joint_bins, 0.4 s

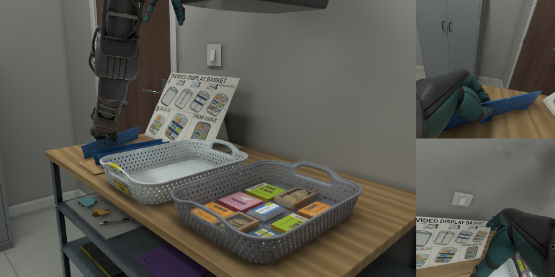R joints 122 12 -129 77 -59 104 -7, 543 -148 463, 9 2 -100, -54 -84 -7, 96, tips 15 -12 123, 21 106 124, 4 106 125, -13 107 122. L joints 33 -7 -25 29 -12 -2 74, 677 6 37, 32 -62 -72, -93 -35 -11, 0, tips 16 -38 123, 21 -53 126, 4 -52 124, -13 -49 122. Torso joints 590. Base. Camera -530 591 367, 73 -64 -25, -66 -75 0

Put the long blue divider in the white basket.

128 128 128 128 128 128 128 255 128 128 128 128 128 128 128 128 128 128 128 128 120 152 86 178 131 96 169 0 128 128 128 128 128 128 128 128 128 128 128 128 128 128 128 128
